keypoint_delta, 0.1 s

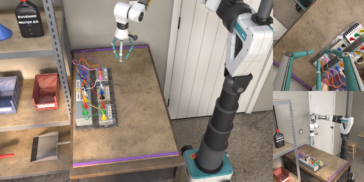R -65 1017 1303, -4 100 -1, -90 -4 -43, 40, tips 0 -26 200, 23 13 199, -23 13 200. Base. Camera 1229, 1 70 72, 100 -2 0

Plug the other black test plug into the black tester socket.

R534518529512499506506503497t500499499i501500501m500499500 B500500500
